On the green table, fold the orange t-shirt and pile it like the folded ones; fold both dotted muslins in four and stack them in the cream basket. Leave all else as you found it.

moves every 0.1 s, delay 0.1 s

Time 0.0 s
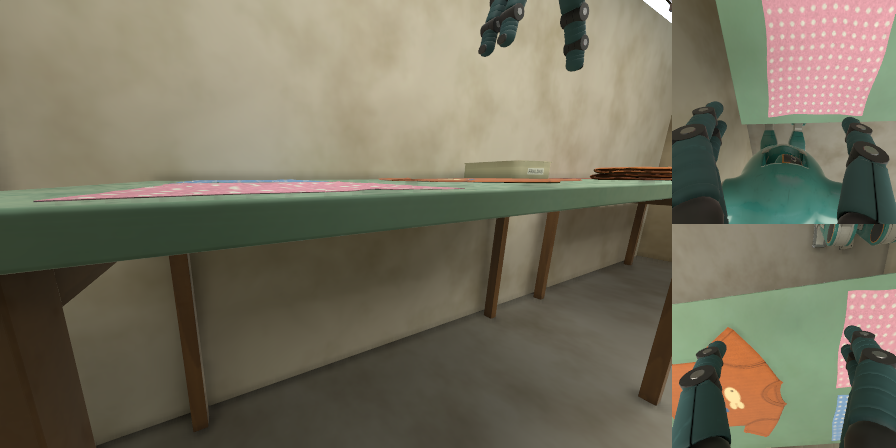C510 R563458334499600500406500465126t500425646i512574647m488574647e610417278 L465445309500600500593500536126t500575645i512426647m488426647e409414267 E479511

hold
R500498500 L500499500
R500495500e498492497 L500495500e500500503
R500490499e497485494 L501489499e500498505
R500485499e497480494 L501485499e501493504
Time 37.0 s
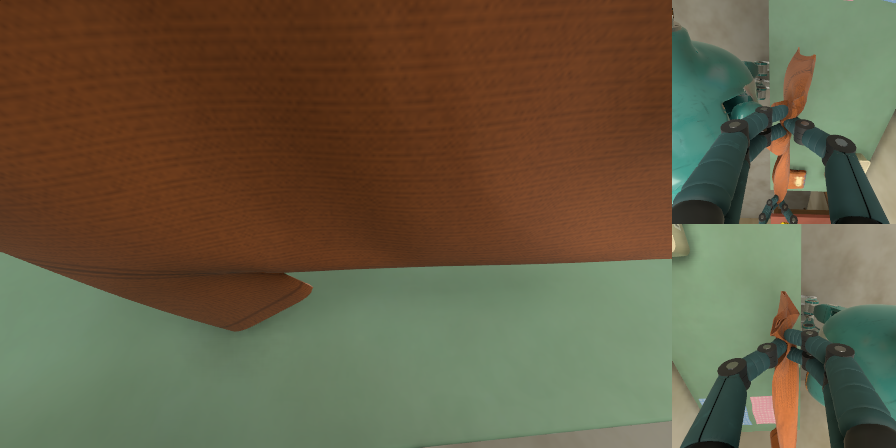C548 R546457270500600501507501400000t500495646i512508646m488509647e617419255 L471439264500600500493500600000t500508645i512497647m488497646e400400254 E500549

R500500494 L500499494
hold
hold
R500501502 L500501502
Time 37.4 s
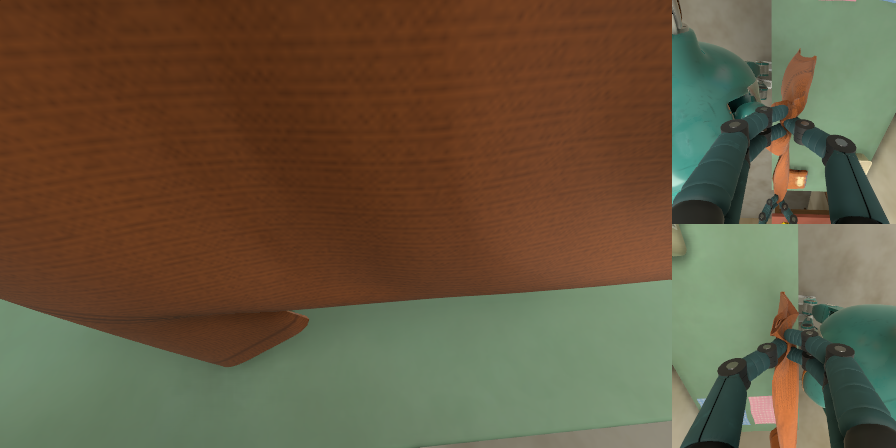C548 R546457268500600501508501400000t500495646i512508646m488509647e617418254 L471439263500600500493500600000t500508645i512497647m488497646e400400254 E500549

R500503504 L500503504
R500505507e500500500 L500504507
R500505510 L499505510
R499506512 L499507512
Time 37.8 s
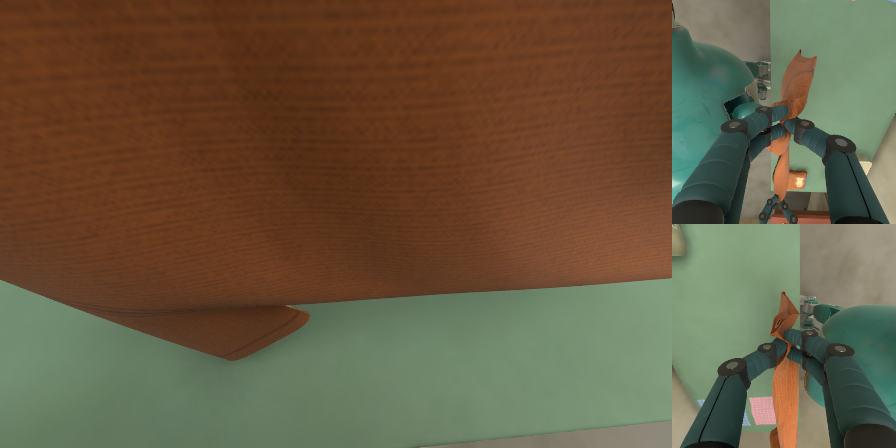C548 R546459270500600500507500400000t500495646i512508646m488509647e617419255 L471440265500600500493500600000t500508645i512497647m488497646e400401254 E500549

R499509514 L499509514
R499510515 L499510515
R499510515 L499510515
R499511514 L499511514
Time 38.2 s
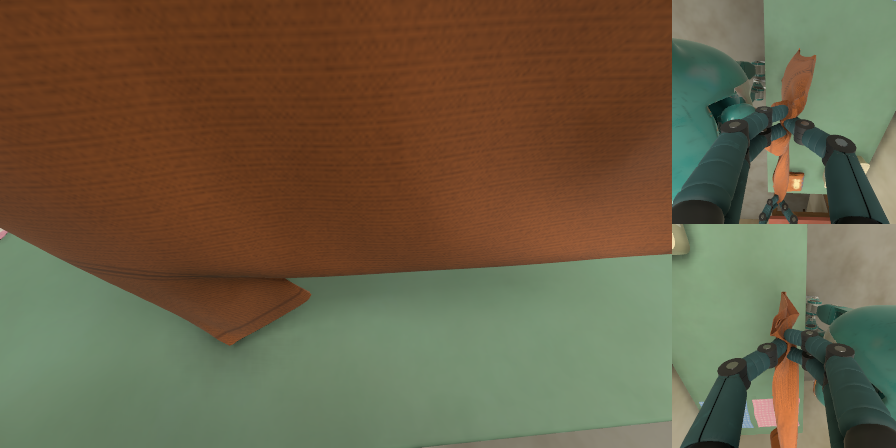C548 R546463277500600500508500400000t500495646i512508646m488509647e616421258 L471445272500600500493500600000t500508645i512497647m488497646e400404257 E500549

R499511514 L499511514
R499512514 L499512514
R499512514 L499512514
R499512513 L499512514
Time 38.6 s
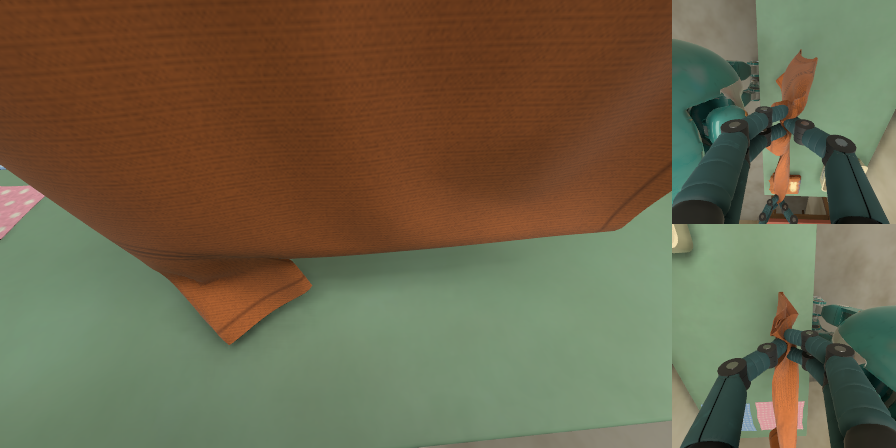C548 R545468283500600500507500400000t500495646i512508646m488509647e615423260 L470449277500600500493500600000t500508645i512497647m488497646e400406260 E500549

R499512513 L499512514
R499512514 L499512513
R499512514 L499512514
R499512514 L499512514
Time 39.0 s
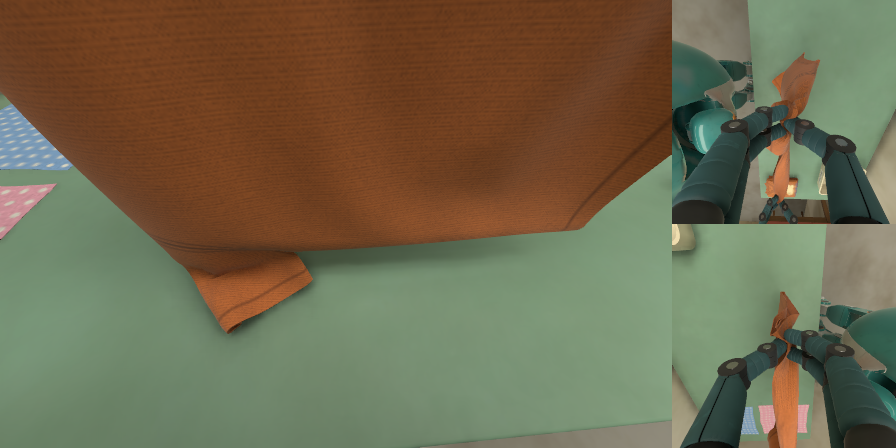C548 R545474290500600500507500400000t500495646i512508646m488509647e614427264 L470455284500600500493500600000t500508645i512497647m488497646e400409263 E500549

R499512514 L499512514
R499512513 L499512514
R499513514 L499513513
R499513514 L499513513
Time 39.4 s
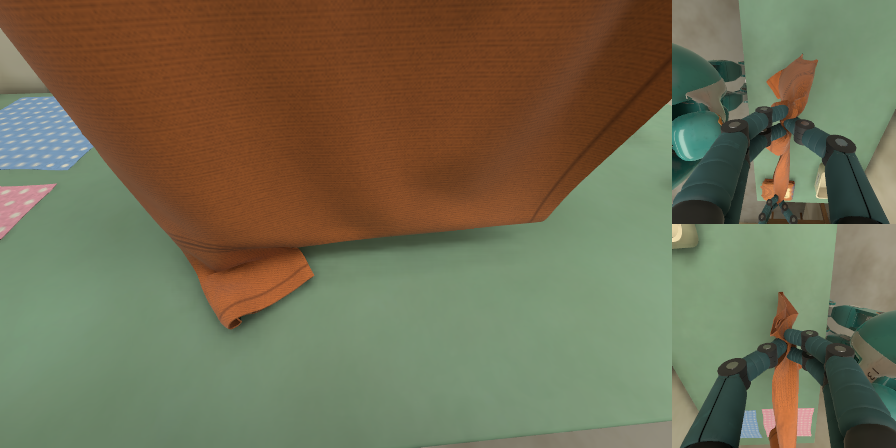C548 R544478295500600500507500400000t500495646i512508646m488509647e613429266 L470460289500600500493500600000t500508645i512497647m488497646e400412265 E500549

R499513513 L499513514
R499512513 L499512514
R499513514e497503505 L499513513
R500513514 L499513513e501504504
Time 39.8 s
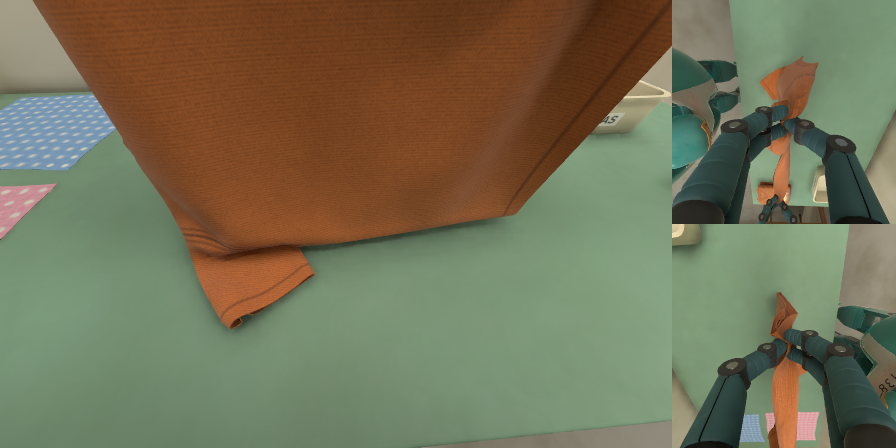C548 R544484301500600500507500400000t500495646i512508646m488509647e612432269 L469465295500600500493500600000t500508645i512497647m488497646e400415268 E500549

R499513513 L499513514
R499512513 L499511513501500500500
R499513513 L499513512
R499510511 L499511511
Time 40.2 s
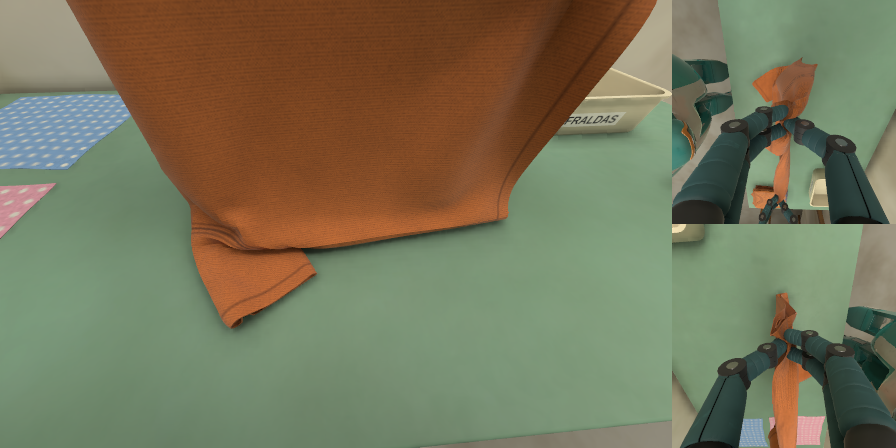C548 R543490307500600500507500400000t500495646i512508646m488509647e610434272 L469471301500600500493500600000t500508645i512497647m488497646e401417270 E500549

R500508508 L499509509
R500507506 L499506506
R500505504 L500504504
R500502502 L500502502
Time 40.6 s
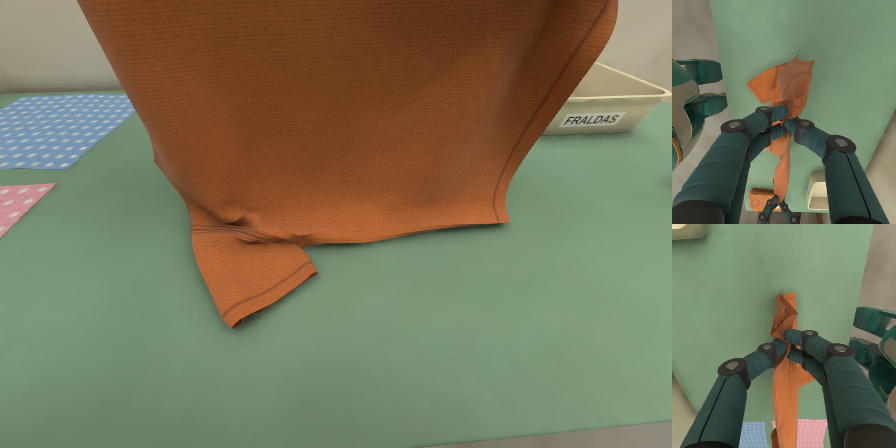C548 R543493310500600500507500400000t500495646i512508646m488509647e609437274 L468475305500600500493500600000t500508645i512497647m488497646e402419272 E500549

L500501501
hold
R500500500
hold
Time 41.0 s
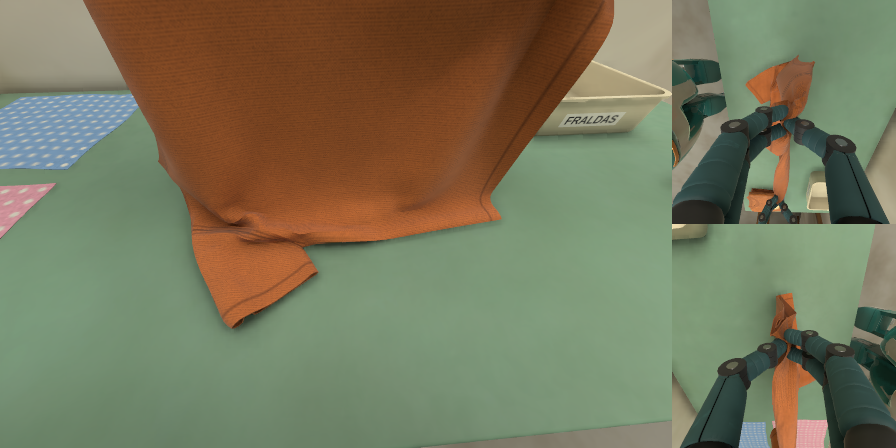C548 R543493311500600500507500400000t500495646i512508646m488509647e609437274 L468475305500600500493500600000t500508645i512497647m488497646e402419272 E500549

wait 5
R500502503 L500501502
R500504505 L499504505
R499506508 L499507508
R499508511 L499508511
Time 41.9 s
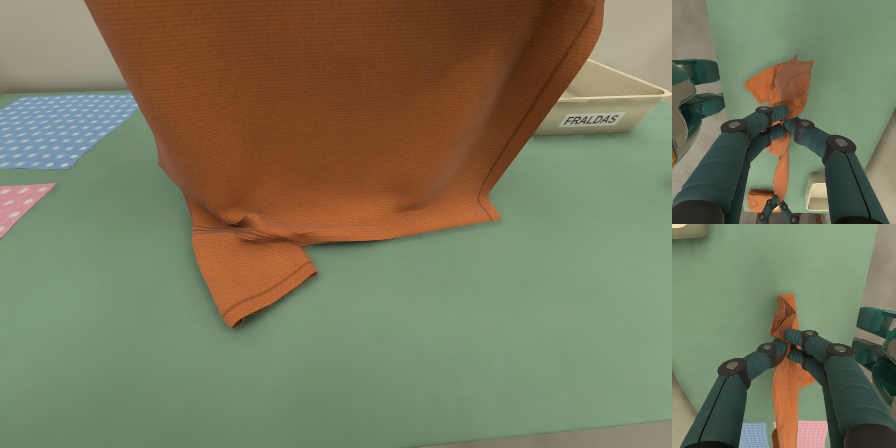C548 R543495313500600500507500400000t500495646i512508646m488509647e608438275 L468477307500600500492500600000t500508645i512497647m488497646e402420273 E500549

R499511513 L499510514
R499512515 L499512516
R499513517 L499514516
R499514517 L499514516
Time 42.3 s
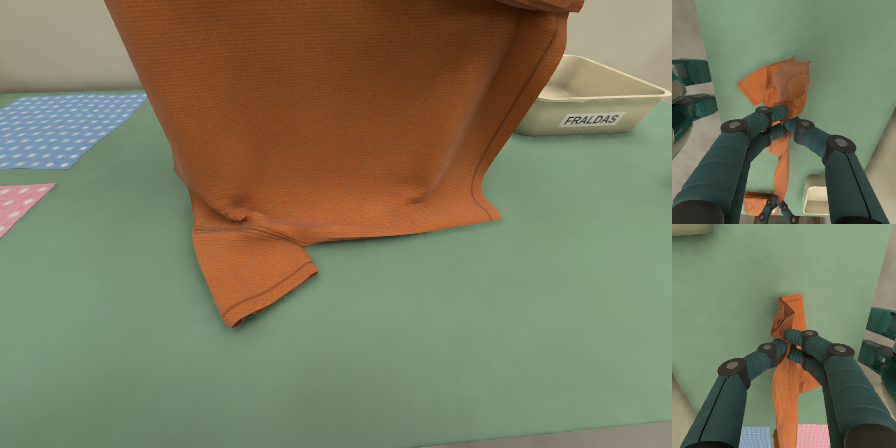C548 R542499318500600500507500400000t500495646i512508646m488509647e606440277 L468481313500600500493500600000t500508645i512497647m488497646e403423275 E500549

R499514517 L499514517
R499513516 L499513517
R499514516 L499514516
R498514516 L499514516
